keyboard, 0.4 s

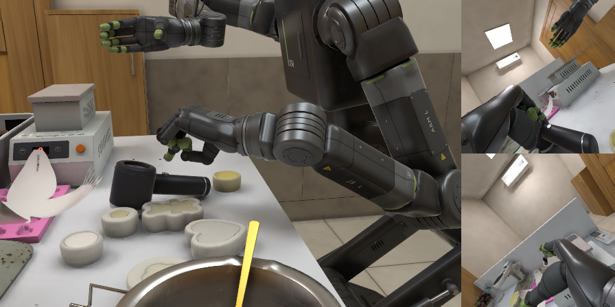R -198 4 878, -26 14 -95, -96 -8 25, 96, tips 15 -12 123, 21 106 124, 4 106 125, -13 107 122, -28 104 102. L -102 195 658, -70 67 25, 63 74 -23, 0, tips 21 -44 80, 18 -45 124, 6 -44 74, -10 -40 66, -23 -39 59. Camera 284, 0 28 96, 100 1 0

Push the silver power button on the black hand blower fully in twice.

L> d15 r54 s50
